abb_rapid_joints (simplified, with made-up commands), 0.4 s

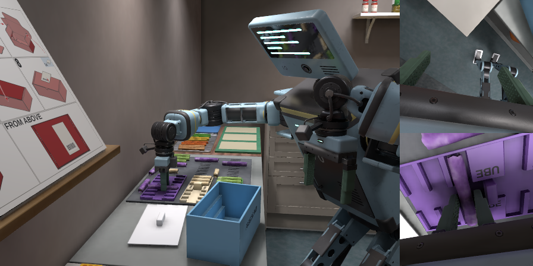R joints 114 50 -89 88 86 -86 68, 567 -323 28, 0 0 -100, -49 -87 0, 25. L joints 139 73 -83 119 108 -108 50, 401 358 230, 0 -1 -100, 0 -100 1, 110. Torso joints 356. Base. Camera 940 996 519, -35 -91 -21, -93 36 0
T_ROB_R: MoveAbsJ [114.1,50.3,-88.8,88.3,85.9,-85.9,67.5], v10, fine, tool0;
T_ROB_R: g_MoveTo 24.8;
T_ROB_L: MoveAbsJ [139.5,72.7,-83.0,119.3,107.8,-108.3,49.9], v10, fine, tool0;
T_ROB_L: g_MoveTo 110.0;
Set_torso [355.5];
Set_base [0.0,0.0,0.0];

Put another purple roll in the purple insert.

T_ROB_R: MoveAbsJ [114.0,50.7,-88.7,90.0,85.8,-86.0,68.7], v20, fine, tool0;
